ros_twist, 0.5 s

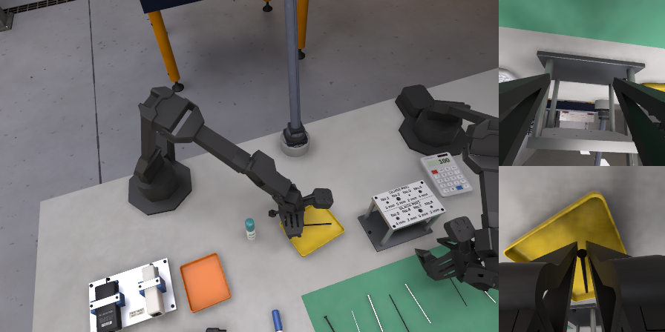R 302 -75 25, 7 22 -97, -99 14 -4, 9. L 446 233 65, -69 -11 -71, 19 -98 -3, 66. Camera 687 -226 905, -58 5 -82, 18 98 -7

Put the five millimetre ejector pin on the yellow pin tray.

right_twist: {linear: {x: 0.001, y: -0.001, z: -0.014}, angular: {x: 0.01, y: 0.00, z: 0.00}}
right_gripper: {position: 0.000}
left_twist: {linear: {x: 0.000, y: 0.000, z: 0.000}, angular: {x: 0.00, y: 0.00, z: 0.00}}
left_gripper: {position: 0.066}
